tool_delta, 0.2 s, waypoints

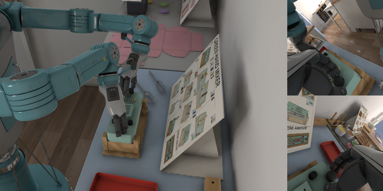R -81 650 614, 0 100 1, 21 1 -98, 32, tips 15 23 124, 24 70 125, 7 70 125. L -54 648 788, 0 100 0, 40 0 92, 32, tips 15 -23 124, 23 -70 126, 6 -70 125. Base. Camera 768, -1 65 76, 100 1 0

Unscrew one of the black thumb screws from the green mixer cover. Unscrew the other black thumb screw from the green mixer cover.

R500500500500500498492t500504500i500495500m500495500 L499501500500500498490t500495500i500506500m500505500 B500500500
